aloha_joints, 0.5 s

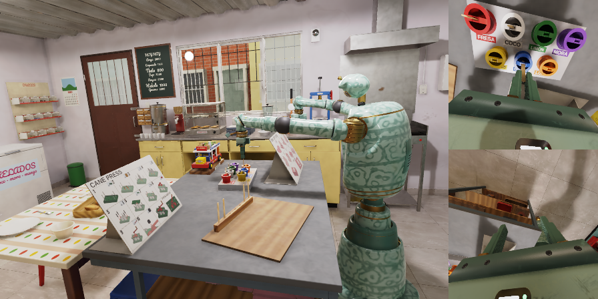R joints 114 44 -98 60 140 -121 95, 591 -392 1078, 0 0 -100, -62 -78 0, 69. L joints 107 26 -102 41 136 -109 71, 652 306 1020, 1 -1 -100, 36 -93 1, 9. Torso joints 304. Base. Camera -239 1610 1413, 61 -77 -21, -79 -61 -7
[1.866, 0.453, -1.774, 0.719, 2.380, -1.904, 1.231, 0.08, 1.985, 0.772, -1.712, 1.039, 2.439, -2.111, 1.661, 0.63, 0.304, 0.000, 0.000, 0.000]

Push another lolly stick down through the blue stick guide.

[1.783, 0.457, -1.800, 0.729, 2.315, -1.773, 1.172, 0.00, 1.985, 0.770, -1.712, 1.035, 2.440, -2.112, 1.661, 0.63, 0.304, 0.000, 0.000, 0.000]
